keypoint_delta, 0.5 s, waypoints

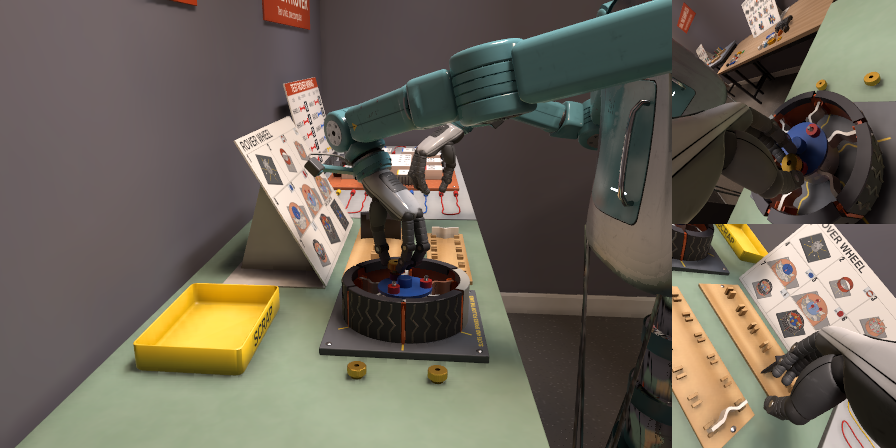R 206 278 1246, 0 100 0, -98 0 -21, 24, tips 15 27 124, 24 66 125, 6 66 125. L 86 306 860, -1 100 0, -72 0 69, 20, tips 15 -29 124, 24 -64 125, 6 -64 125. Base. Camera 387, -1 27 96, 100 2 0

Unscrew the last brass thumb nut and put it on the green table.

R500500500504500501495500499t500500500i500500500m500500500 L499501499508499467494499533t502479494i498509497m500508497 B500500500
